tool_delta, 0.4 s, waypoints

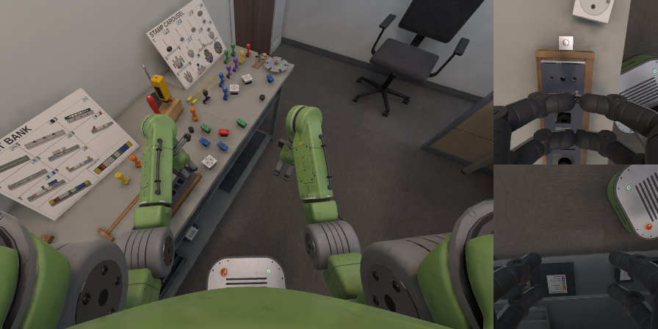R 150 675 366, 0 100 0, -52 0 -85, 64, tips 18 -40 147, 18 40 146, -18 40 146, -18 -40 146. L -239 689 352, 0 100 0, 88 0 -48, 3, tips 18 10 131, 18 -9 131, -18 -7 130, -18 6 130. Base. Camera 799, 0 87 49, 100 0 0

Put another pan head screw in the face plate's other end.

R499503499500500500499t500500500i500500500m500500500r500500500 L497499500500500500497t500498498i500505498m500502499r500497499 B499501500
